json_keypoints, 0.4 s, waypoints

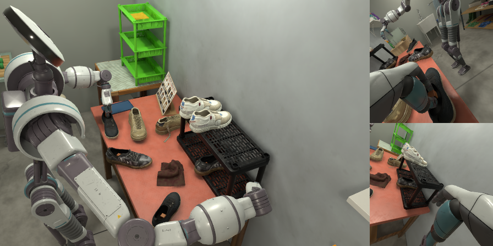R 698 -564 302, 12 13 -98, 70 69 17, 119, tips 21 -12 152, 30 128 154, 6 128 155. L 414 604 84, 0 0 -100, 8 100 0, 6, tips 22 -40 153, 24 -77 155, 9 -56 79. Base. Camera -20 -1189 1399, 40 69 -61, 88 -46 7
{"right": {"points": [683.3, -579.0, 420.5, 649.4, -612.3, 290.2, 746.4, -515.7, 314.5], "thumb": [20.9, -12.1, 152.3], "index": [29.6, 127.9, 153.8], "middle": [5.7, 128.4, 154.6]}, "left": {"points": [413.2, 603.5, 204.1, 414.8, 616.6, 84.1, 412.8, 590.7, 84.1], "thumb": [22.1, -40.4, 153.3], "index": [24.1, -77.5, 155.3], "middle": [8.8, -56.0, 78.7]}, "base": [0.0, 0.0, 0.000]}

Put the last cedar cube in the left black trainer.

{"right": {"points": [683.3, -579.3, 420.4, 649.5, -612.5, 290.1, 746.4, -515.9, 314.4], "thumb": [20.9, -12.1, 152.4], "middle": [5.7, 128.7, 154.7]}, "left": {"points": [412.8, 602.9, 180.6, 414.6, 616.7, 60.7, 412.6, 590.1, 60.6], "thumb": [22.0, -39.4, 153.3], "index": [24.1, -78.5, 155.3], "middle": [8.8, -56.1, 78.8]}, "base": [0.1, 0.0, 0.000]}
